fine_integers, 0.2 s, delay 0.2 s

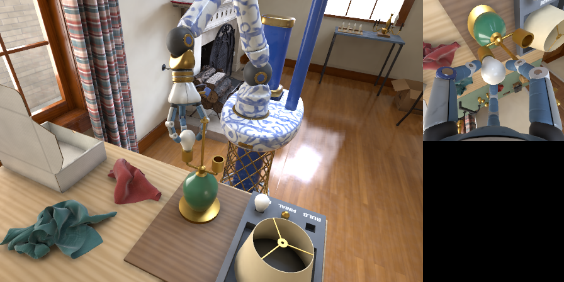R 499 -79 288, 28 24 -93, 71 60 37, 51, tips 0 -33 147, 29 17 147, -29 17 146. Base. Camera 1039 202 704, -76 -29 -58, -40 91 7
49853,-7937,28850,12320,26657,5186,5079,0,-3346,14709,2901,1667,14665,-2864,1692,14622,0,0,0

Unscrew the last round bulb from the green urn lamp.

49791,-7814,28762,12238,26705,5179,5102,0,-3272,14699,2923,1665,14661,-2870,1708,14616,0,5,1
